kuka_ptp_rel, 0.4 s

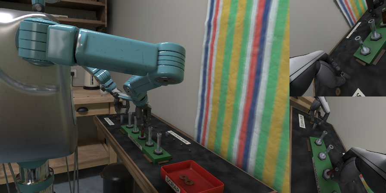R joints 88 21 -111 109 38 -54 74, 433 9 92, 0 0 -100, 81 58 0, 13, tips 15 27 125, 15 67 126, 7 43 74. L joints 94 67 -123 121 30 -42 72, 433 280 79, 0 0 -100, -98 21 0, 14, tips 15 -27 124, 15 -67 126, 6 -44 74. Torso joints 379. Base. Camera 37 -815 422, 43 88 -21, 90 -43 4

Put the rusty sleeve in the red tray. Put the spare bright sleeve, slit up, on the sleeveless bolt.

R: GRIP(13.6)
L: PTP_REL {A1 -3.30, A2 -1.24, A3 0.62, A4 -2.01, A5 -3.33, A6 1.12, A7 2.32}
L: GRIP(13.4)
